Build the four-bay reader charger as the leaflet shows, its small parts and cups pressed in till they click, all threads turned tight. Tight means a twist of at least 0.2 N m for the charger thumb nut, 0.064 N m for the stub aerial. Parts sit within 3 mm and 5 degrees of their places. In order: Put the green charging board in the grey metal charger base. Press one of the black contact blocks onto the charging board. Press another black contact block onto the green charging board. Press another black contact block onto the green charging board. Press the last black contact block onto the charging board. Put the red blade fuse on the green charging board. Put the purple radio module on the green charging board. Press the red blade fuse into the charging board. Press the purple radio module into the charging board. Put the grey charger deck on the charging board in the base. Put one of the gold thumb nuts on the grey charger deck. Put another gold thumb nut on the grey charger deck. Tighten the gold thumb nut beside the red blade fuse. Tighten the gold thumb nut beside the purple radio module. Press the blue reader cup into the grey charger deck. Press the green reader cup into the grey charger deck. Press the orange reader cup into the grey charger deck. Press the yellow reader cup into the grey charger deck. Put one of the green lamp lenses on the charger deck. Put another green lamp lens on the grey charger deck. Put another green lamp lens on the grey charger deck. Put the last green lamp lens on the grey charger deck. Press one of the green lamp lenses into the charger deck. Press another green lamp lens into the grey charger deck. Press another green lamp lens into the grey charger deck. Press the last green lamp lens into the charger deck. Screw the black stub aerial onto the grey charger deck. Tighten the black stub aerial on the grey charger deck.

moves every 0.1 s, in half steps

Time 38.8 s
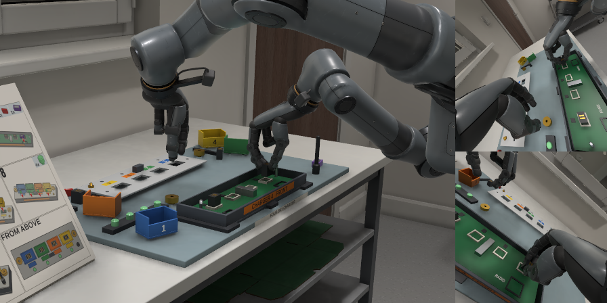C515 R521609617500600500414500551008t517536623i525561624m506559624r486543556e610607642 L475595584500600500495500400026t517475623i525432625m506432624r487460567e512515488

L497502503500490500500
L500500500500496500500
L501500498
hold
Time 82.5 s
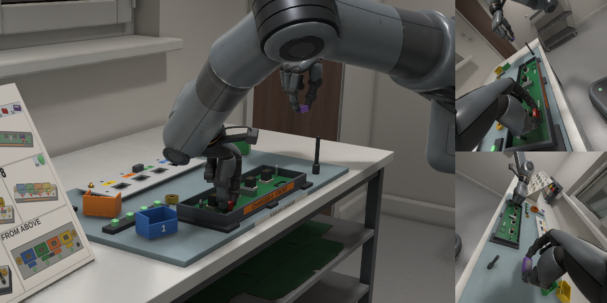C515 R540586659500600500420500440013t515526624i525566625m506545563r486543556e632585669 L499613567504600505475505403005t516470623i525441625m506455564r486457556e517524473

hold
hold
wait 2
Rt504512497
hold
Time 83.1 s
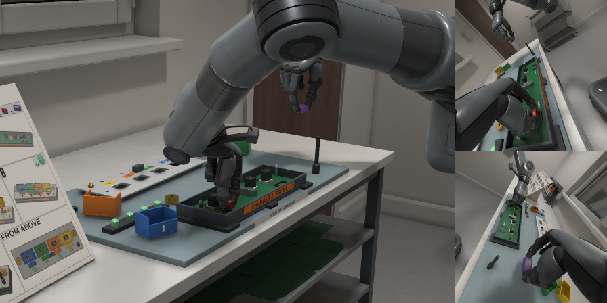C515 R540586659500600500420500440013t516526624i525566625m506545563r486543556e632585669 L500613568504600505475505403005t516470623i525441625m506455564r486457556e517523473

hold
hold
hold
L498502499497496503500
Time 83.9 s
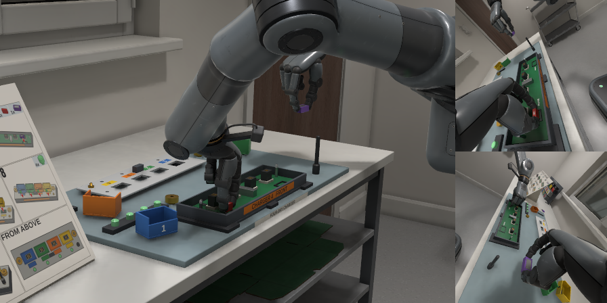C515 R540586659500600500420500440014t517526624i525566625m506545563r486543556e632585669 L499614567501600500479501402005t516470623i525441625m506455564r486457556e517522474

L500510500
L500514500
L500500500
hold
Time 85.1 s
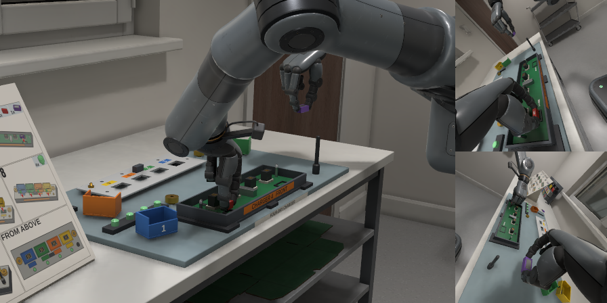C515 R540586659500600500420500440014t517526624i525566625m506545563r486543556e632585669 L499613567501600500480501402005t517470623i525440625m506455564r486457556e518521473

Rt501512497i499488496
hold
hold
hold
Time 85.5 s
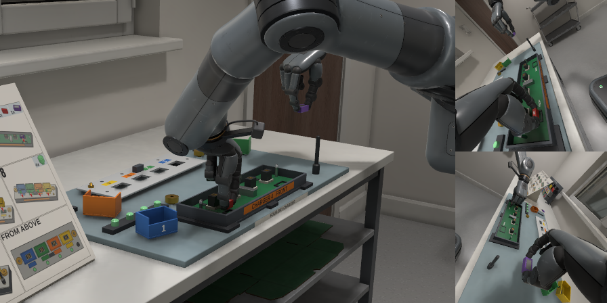C515 R540586659500600500420500440013t515526623i525566624m506545563r486543556e632585669 L499613567501600500480501402005t517470623i525440625m506455564r486457556e518521473

hold
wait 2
Rt504513497i499489497
hold
hold
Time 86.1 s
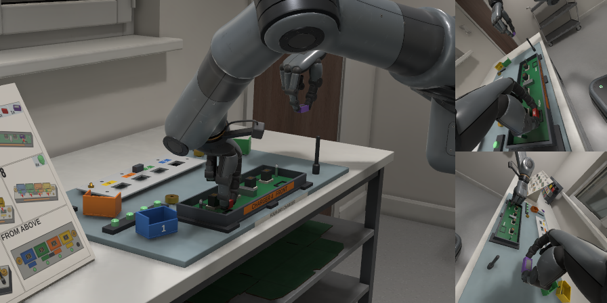C515 R540586659500600500420500440014t516526623i525566624m506545563r486543556e632585669 L499613567501600500480501402005t517470623i525440625m506455564r486457556e518521473

L501502498500502500500
L501506496499504497500
L501508496497504497500
L501510498
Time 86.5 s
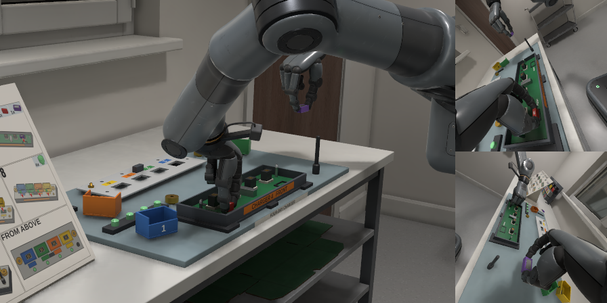C515 R540586659500600500420500440014t516526623i525566624m506545563r486543556e632585669 L500614567503600499477500403005t517470623i525440625m506455564r486457556e517522474

L500510500
L500512500
L500514500
L501514498
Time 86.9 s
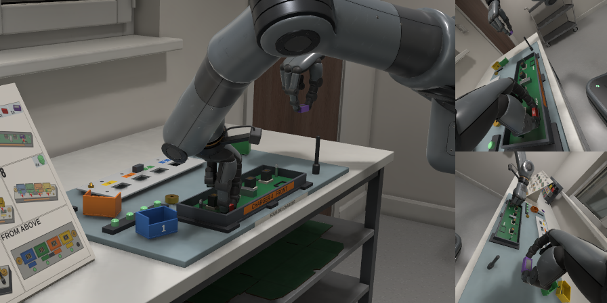C515 R540586659500600500420500440014t516526623i525566624m506545563r486543556e632585669 L500615567503600499477500403005t517469623i525440625m506455564r486457556e516522475

L500500500
hold
hold
L501500498
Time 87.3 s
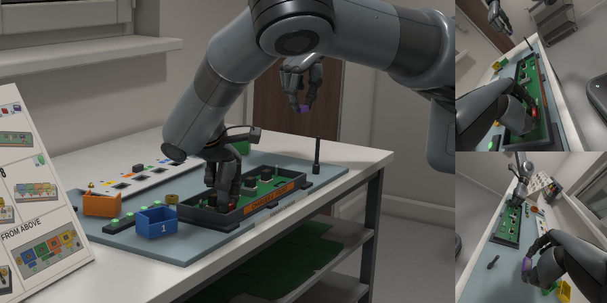C515 R540586659500600500420500440014t516526623i525566624m506545563r486543556e632585669 L499615567503600499477500403005t517469623i525440625m506455564r486457556e516522475

hold
hold
L500502500
Lt502489497i499511496
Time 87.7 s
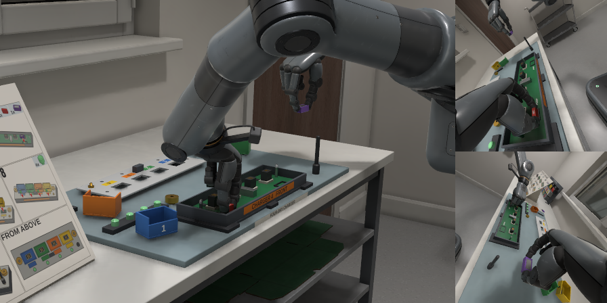C515 R540586659500600500420500440014t516526623i525566624m506545563r486543556e632585669 L499615567503600499477500403005t517469623i525440625m506455564r486457556e516522475

Lt501496499i500504499
L501500498t500501500i500499500
Li500499500
Lt500502500i500499500
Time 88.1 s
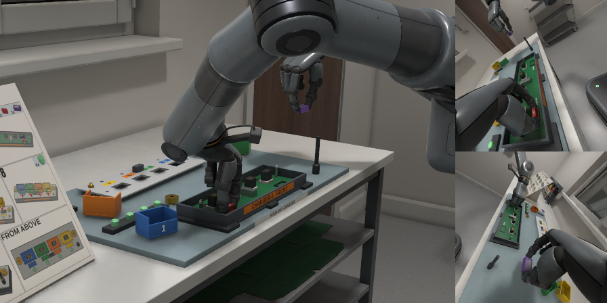C515 R540586659500600500420500440014t516526623i525566624m506545563r486543556e632585669 L500615567503600499477500403008t516471623i525438625m506455564r486457556e516522474

Lt500502500i500498500
Lt500504500i500496500
Li500496500
Lt501500500
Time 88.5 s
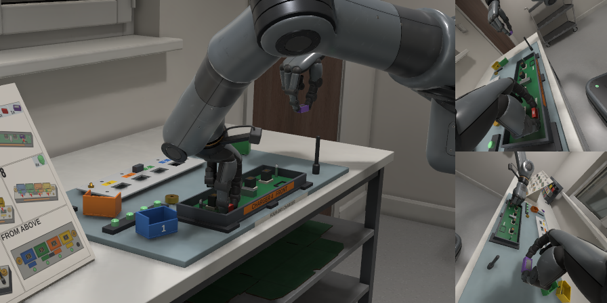C515 R540586659500600500420500440014t516526623i525566624m506545563r486543556e632585669 L500615567503600499477500403013t517474623i525434625m506455564r486457556e516522474

Li500497500m500501502r500501502
hold
Li500499500m500500502
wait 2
Lm500500501r500500501
L500494500i500501500m500501504r500501505
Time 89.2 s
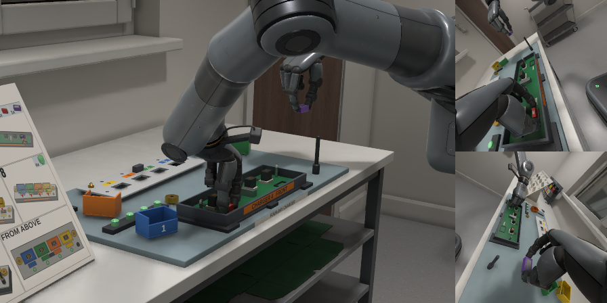C515 R540586659500600500420500440014t516526623i525566624m506545563r486543556e632585669 L500615567503600499477500403012t517473623i525433625m506456566r487458558e516522474

L500488500m500500506r500501505
L500478500m500500506r500501505
L500470500t500501500m500500504r500501504
L500476500
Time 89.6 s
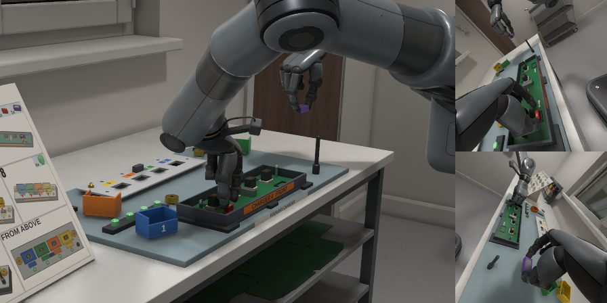C515 R540586659500600500420500440014t516526623i525566624m506545563r486543556e632585669 L500611567503600499477500403012t517473623i525434625m506456573r487460565e518520473

L500488500m500500501r500500502
Lm500500501
hold
hold
hold
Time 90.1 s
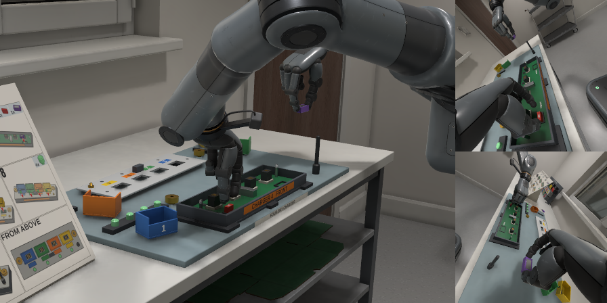C515 R540586659500600500420500440014t516526623i525566624m506545563r486543556e632585669 L499609567503600499477500403012t517474623i525434625m506456575r487460566e518520473

Lt512495500i501491501m500500505r500500501
Lt537478494i503467498m500492527r500502513
Lt549459479i506441484m500452549r499478544
Lt536446464i506440473m500408531r495429547
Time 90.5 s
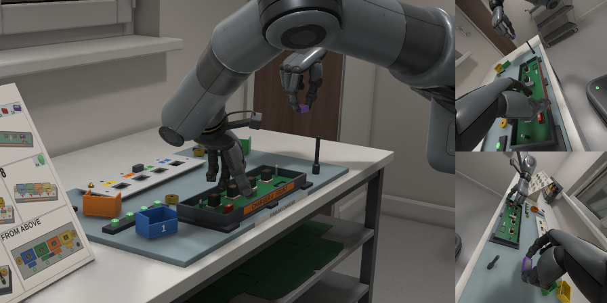C515 R540586659500600500420500440014t516526623i525566624m506545563r486543556e632585669 L499609567503600499477500403021t564445611i530386618m506429620r487451601e518520473

Lt503444458i504463478m500408499r491400514
Lt490463471i502486489m500444480r492421484
Lt489484488i501494494m500481487
Lt495498500i499504505m500501501r499491492
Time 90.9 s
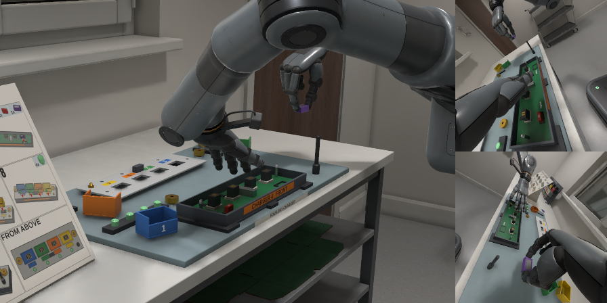C515 R540586659500600500420500440014t516526623i525566624m506545563r486543556e632585669 L499609567503600499477500403027t562400576i533360600m506353608r478358599e518520473

Lt497512509i496533523m500537517r502518513
Lt490526512i493567528m500584504r506565520
Lt478539508i492576516m500590468r508594488
Lt468544499i495557500m500557452r506575454
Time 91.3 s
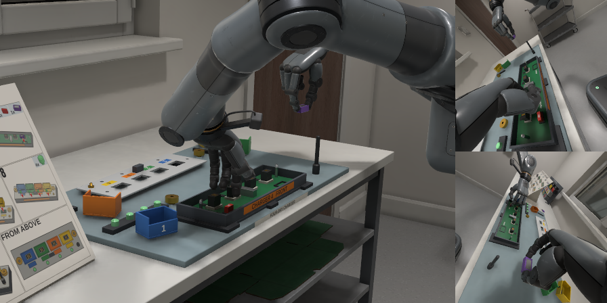C515 R540586659500600500420500440014t516526623i525566624m506545563r486543556e632585669 L499609567503600499477500403000t545431588i525433628m506448598r486444605e518520473

Lt476530495r502534454
Lt487516495i499511497
Lt492503495m500501496r500501493
L500498500t498502498r500500496
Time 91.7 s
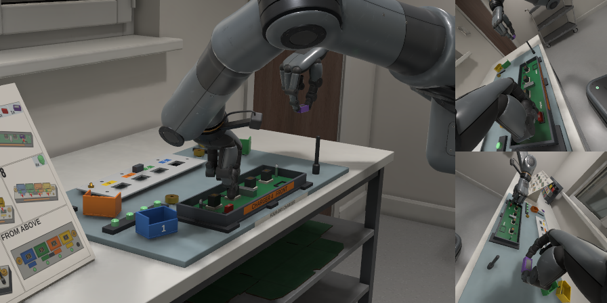C515 R540586659500600500420500440014t516526623i525566624m506545563r486543556e632585669 L499609567503600499477500403000t526455583i524450625m506456576r487460569e518520473

L501492498504500500500t499501498i500502499
L499486497510500497500t499501498i500503499m500500499
L496488492520500493500
L495490490532500489500t499499499
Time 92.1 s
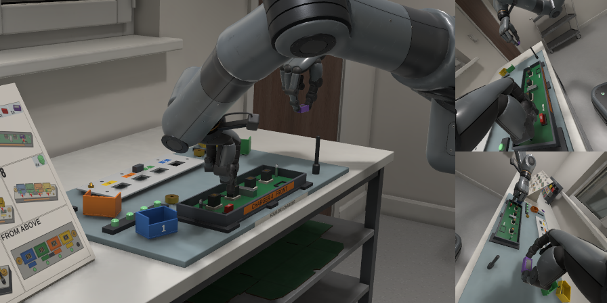C515 R540586659500600500420500440014t516526623i525566624m506545563r486543556e632585669 L499607566507599510477511403000t525457581i523453624m506456575r487460567e520522469

L494500487537500488500t499499499
L494512487536500490500t499499499
L495516492524498494500t499499499
L497514497511498498500
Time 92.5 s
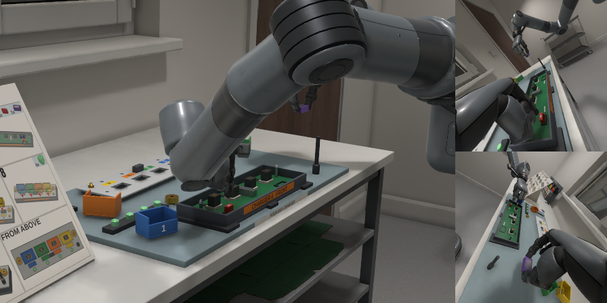C515 R540586658500600500420500440014t516526623i525566624m506545563r486543556e632585669 L498609565513594531479533408000t524457581i524453624m506456575r487460567e523528463

L500508500504500500500
hold
L500500500
hold
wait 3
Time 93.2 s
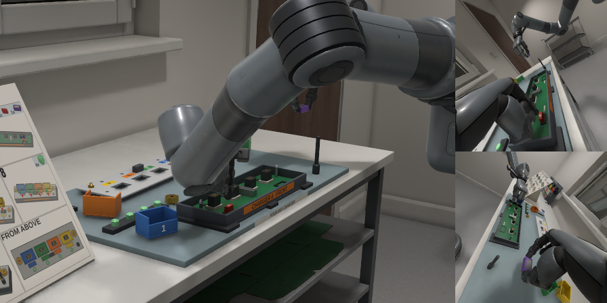C515 R540586659500600500420500440014t516526623i525566624m506545563r486543556e632585669 L498609565513594532479534408000t524456581i524453624m506456575r487460567e523529463

L500508500501500498500
L500516500
L500514500
L500510500
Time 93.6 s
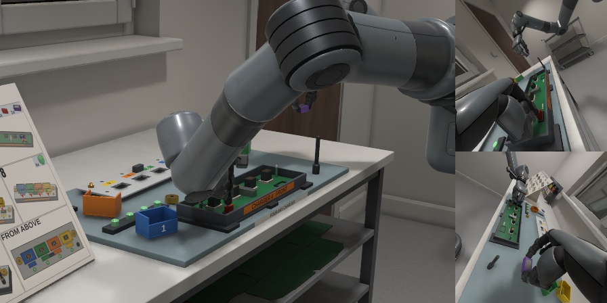C515 R540586659500600500420500440014t516526623i525566624m506545563r486543556e632585669 L498612565514594532480534408000t524456581i524453624m506456575r487460567e522530464

L501510498
L500510500
L500510500
L500516500
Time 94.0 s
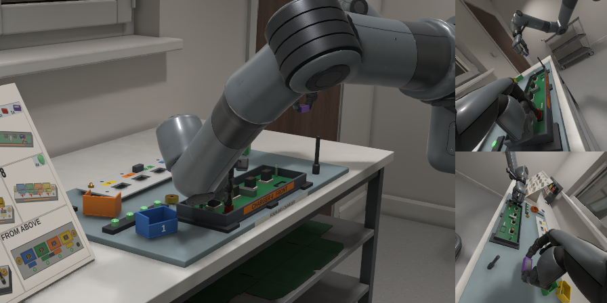C515 R540586659500600500420500440014t516526623i525566624m506545563r486543556e632585669 L498613565514594532480535409000t524456581i524452624m506456575r487460567e522531464

L500520500
L498524499
L498528499
L499530497i500502499
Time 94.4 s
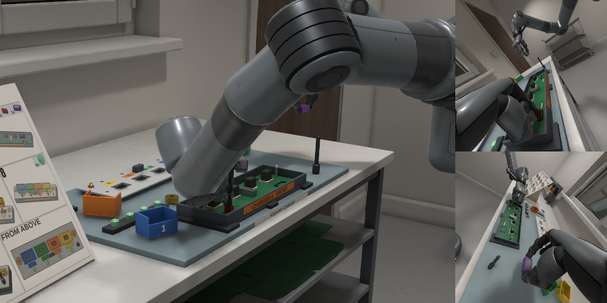C515 R540586658500600500420500440014t516526623i525566624m506545563r486543556e632585669 L498613565514593533479535409000t524456581i524452624m506456575r487460567e522531464

L499534497
L500536500i500501500
L500538500496498500500i500502500
hold
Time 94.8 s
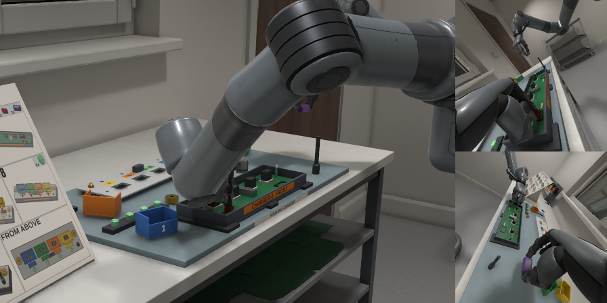C515 R541586658499600500420500440014t516526623i525566624m506545563r486543556e632585669 L498613565514593533480536409000t524456581i524452624m506456575r487460567e522532465

L499538497
hold
L499538497i500503499
R493502495 L499528497
R492504488500498500500 L498518499
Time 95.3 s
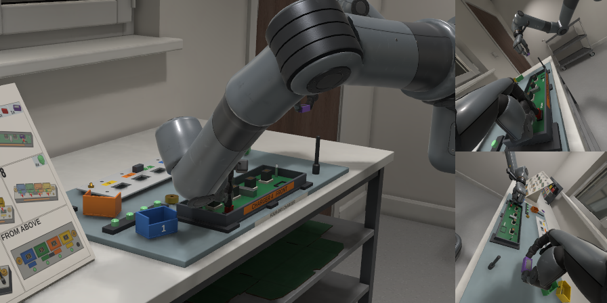C515 R540586658500600500420500440014t516526623i525566624m506545563r486543556e632585669 L498613565514593533480535409000t524456580i524452624m506456575r487460567e522532464

R487510467500496500500 L500508500
R482518444498494499500 L500498500
R477532419498490499500 L500494500i500503499
R475544401499488502500 L497486501i500503499
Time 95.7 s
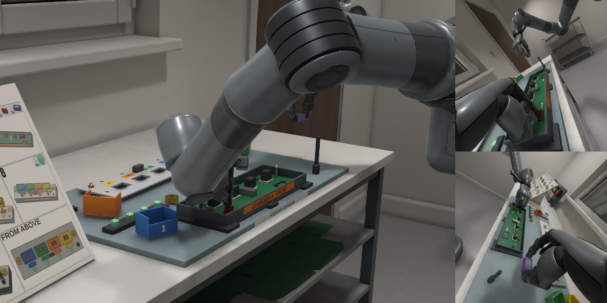C515 R537591646500600499423500436014t516526623i525566624m506545563r486543556e630587668 L498613565514594532480534408000t524456581i523453624m506456575r487460567e522531464

R476552395499488502500 L491468507497506501500i500501500
R476554395497488501500 L479452516494512504500
R475554401497488501500 L460442532489520507500i500499500e467476547
R478554411499488502500 L441440548485530507500e450472575
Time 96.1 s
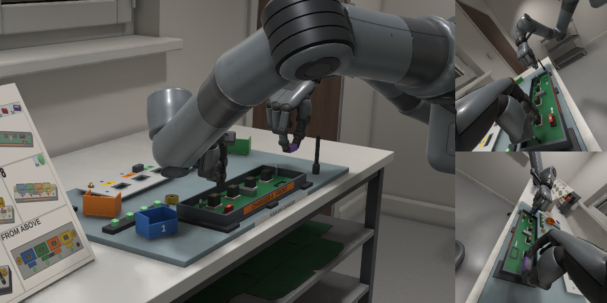C515 R531602623500600499429499430014t516526623i525566624m506545563r486543556e624593663 L493603568514595527471529409000t524456581i523453624m506456575r487460567e519527468

R484552434499492502500 L424450559483538511500
R490544460497496501500 L418466565482542514500
R494528481 L417482567481542516500
R498516493 L420492566482540519500
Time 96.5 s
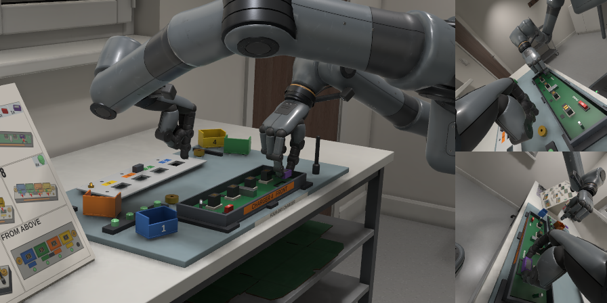C515 R528611613499600498432498427014t516526623i525566624m506545563r486543556e621596660 L476595581510599509443514419000t524457581i523453624m506456575r487460567e506526495

L433500554487534518500
L448502540491526514500
L467502524495516509500
Rt502512497 L483500511498508506500
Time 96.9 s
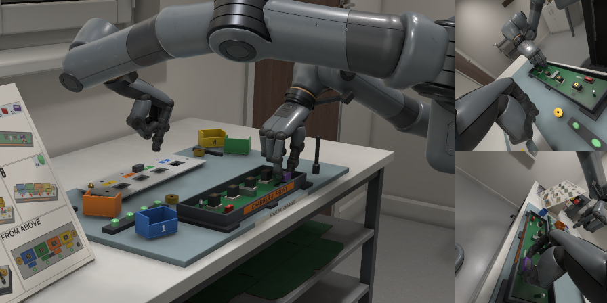C515 R528612613499600498432498427014t516526623i525566624m506545563r486543556e622597659 L464595591502600500426502432000t524457581i523453624m506456575r487460567e503531517

hold
L498500499
L500500500
hold
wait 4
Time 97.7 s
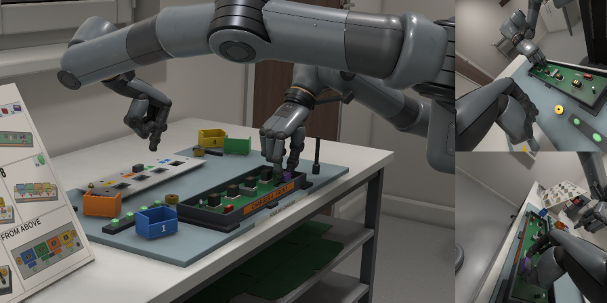C515 R528612613499600498432498427013t516526623i525566624m506545563r486543556e622597659 L463595591500600500426500433000t524457581i523453624m506456575r487460567e503531518

hold
R500502500
R498504499502502501500
R499506497502506501500
R499508497502508501500
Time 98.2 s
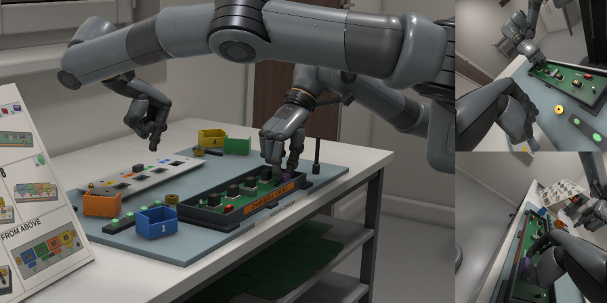C515 R528613613499600499430498429013t516526623i525566624m506545563r486543556e622597659 L463595591500600500426500433000t524457581i523453624m506456575r487460567e503531518

R501510498
R500510500
R500510500
R500510500
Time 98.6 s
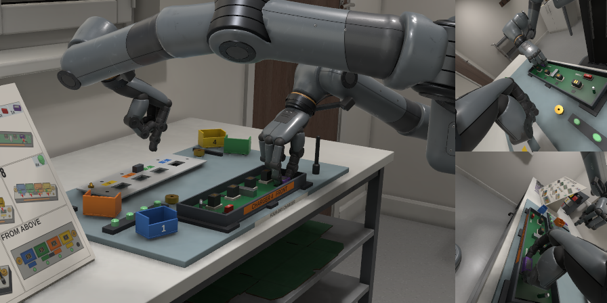C515 R528615613498600499429498430013t516526623i525566624m506545563r486543556e623598659 L463595591500600500426500433000t524457581i523453624m506456575r487460567e503531518

R500512500
R500500500
hold
hold
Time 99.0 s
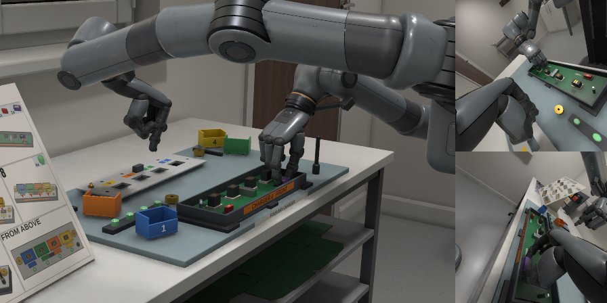C515 R528615613499600499429498430013t516526623i525566624m506545563r486543556e623598659 L463595591500600500426500433000t524457581i523453624m506456575r487460567e503531518

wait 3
Rt503511498i499489497
Rt501505499i499495499
Rt500499500i500501500
R500500500
Rt500499500i500502500
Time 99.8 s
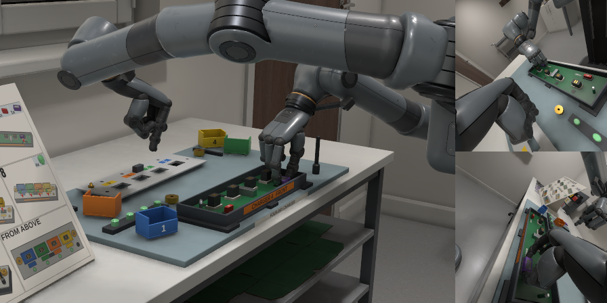C515 R528615613499600499429498430016t516524623i525567625m506545563r486543556e623598659 L463595591500600500426500433000t524457581i523453624m506456575r487460567e503531518

Rt500498500i500502500
Rt500497500i500502500
Rt500498500
Rt501499500i500501500m500499505r500498504
Ri500501500m500500506r500499505
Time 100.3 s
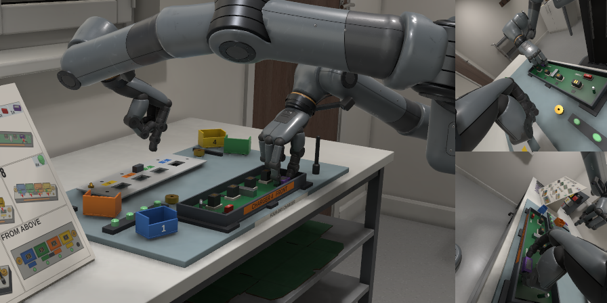C515 R528615613499600499429498430019t516522623i526570625m506545565r486542557e623598659 L463595591500600500426500433000t524457581i523453624m506456575r487460567e503531518

Rt501499500i500502500m500500506r500499505
Rm500500506r500499506
hold
R500496500m500499504r500499504
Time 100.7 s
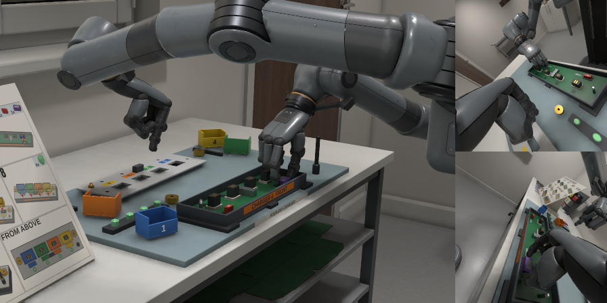C515 R528615613499600499429498430021t517521623i526572625m506544573r487541565e623598659 L463595591500600500426500433000t524457581i523453624m506456575r487460567e503531518

R500492500
R500482500m500500501
R502472501
R502474501
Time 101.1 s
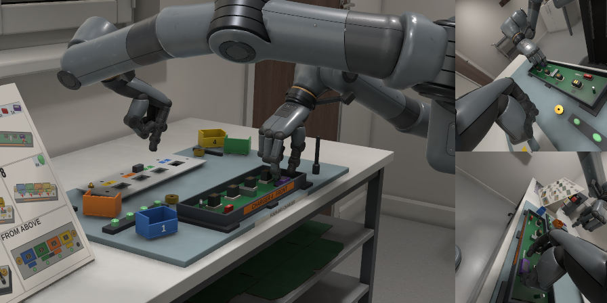C515 R528611613499600499429498430020t517521623i526572625m506544575r487540566e622597659 L463595591500600500426500433000t524457581i523453624m506456575r487460567e503531518

R501484498
R501492498
hold
hold
hold
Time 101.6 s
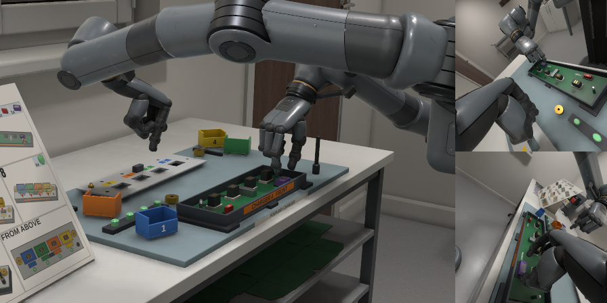C515 R528609613499600499429498430021t517521623i526572625m506544575r487540566e621596660 L463595591500600500426500433000t524457581i523453624m506456575r487460567e503531518

Rt508504501i501507501m500500503
Rt533519497i502526499m500503521r500499510
Rt549539483i505552487m500538547r500514539
Rt542555466i506557475m500591534r496560551
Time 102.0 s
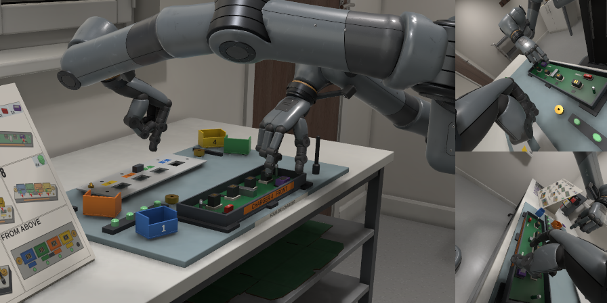C515 R528609613499600499429498430024t561548614i530613619m506564616r487545596e621596660 L463595591500600500426500433000t524457581i523453624m506456575r487460567e503531518

Rt512560457i504539476m500597504r491600518
Rt492544468i502518484
Rt489522484i501507493m500518490
Rt490507496i500497504m500502498
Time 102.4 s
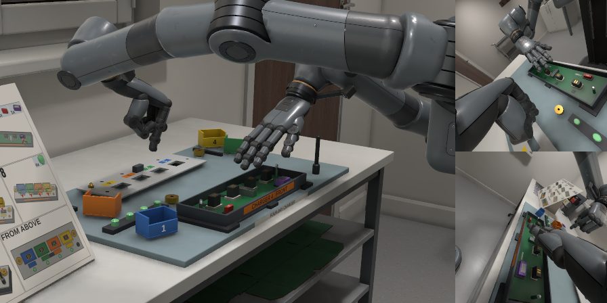C515 R528609613499600499429498430028t564600576i533642598m506646609r479639602e621596660 L463595591500600500426500433000t524457581i523453624m506456575r487460567e503531518

Rt494492506i497471522m500475513r501489508
Rt491477512i493439530m500425508r505444517
Rt482464510i492421518m500409477r508410491
Rt470457501i494437503m500433452r506423457
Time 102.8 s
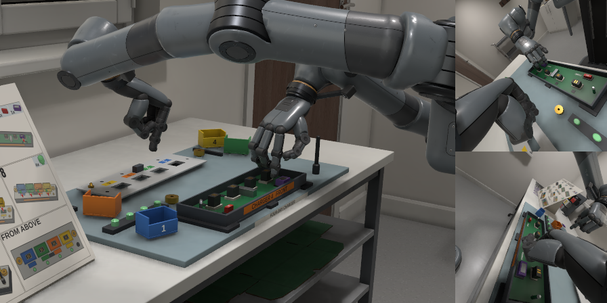C515 R528609613499600499429498430000t547573587i525570629m506556604r486560608e621596660 L463595591500600500426500433000t524457581i523453624m506456575r487460567e503531518

Rt473466495m500474461r502462452
Rt484481495r500492473
Rt491491496i500502500m500499495r500499491
Rt491496495
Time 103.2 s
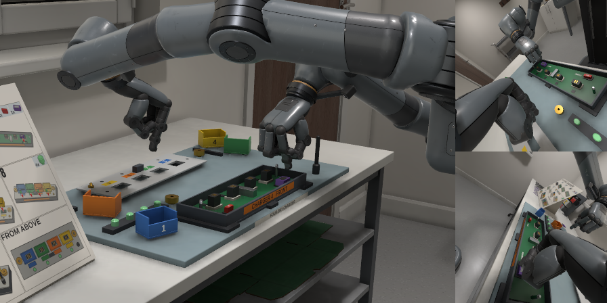C515 R528609613499600499429498430000t535549587i523536619m506544576r487540568e621596660 L463595591500600500426500433000t524457581i523453624m506456575r487460567e503531518

R499494502499498502500t491496495r500500498
R501488503496498505500t492496494i501511505
R504488508485500511500t492494495i501513506
R506494513474500518500t492495494
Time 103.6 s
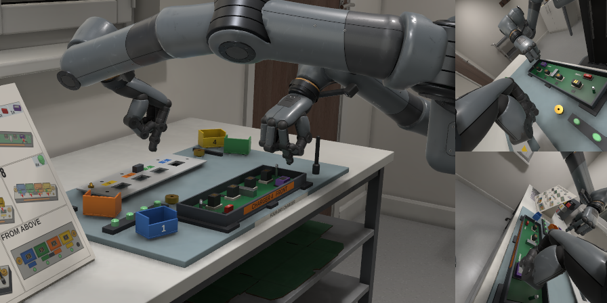C515 R528607613492599491430488430000t535548586i522533616m506544575r487540567e624597659 L463595591500600500426500433000t524457581i523453624m506456575r487460567e503531518

R508502514470500518500t492494495
R506510513470500518500t493494494
R503514510477500515500t493494495i502519509
R502514505488500508500t493494494i501516508
